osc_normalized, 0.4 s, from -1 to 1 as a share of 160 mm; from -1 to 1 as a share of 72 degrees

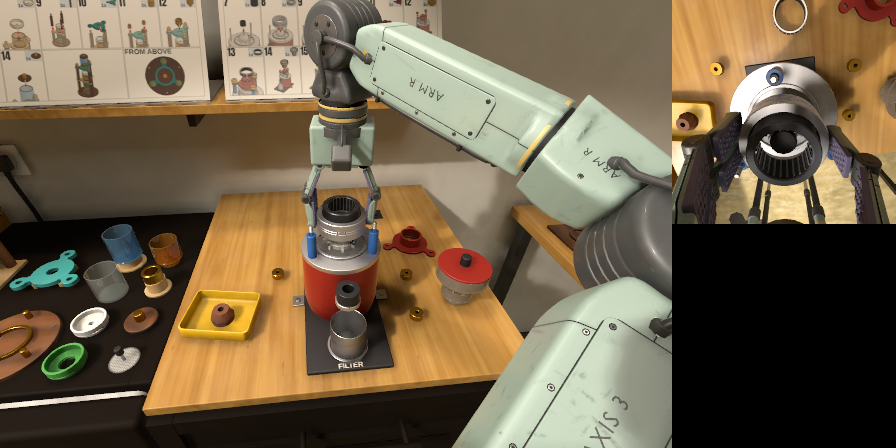R 675 -18 193, 0 0 -100, -5 -100 0, 77. Base. Head -1 35. Camera 244 -2 475, 82 -1 -57, -2 -100 0

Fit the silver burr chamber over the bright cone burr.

[0.001, 0.001, -0.167, 0.000, 0.000, 0.000, -0.15, 0.000, 0.000, 0.000, 0.000, 0.000]
